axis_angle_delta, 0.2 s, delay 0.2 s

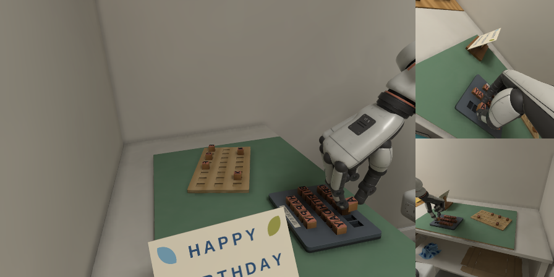R 473 16 78, -12 -18 -98, 99 -14 -10, 5, tips 21 48 176, 22 84 178, 9 64 89, -14 60 80, -31 60 72. Base. Camera 890 456 431, -25 -91 -34, -95 30 -9

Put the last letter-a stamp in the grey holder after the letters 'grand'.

position: 0.0 0.0 -1.7; rotation: -0.48 -0.66 -0.58 0.9; gripper: 0.0; thumb: 0.2 1.8 -0.6; index: 0.3 -1.8 -0.6; middle: 0.0 0.0 0.0; ring: 0.0 0.0 0.0; little: 0.1 -0.1 0.1
base: 0.0 0.0 0.0
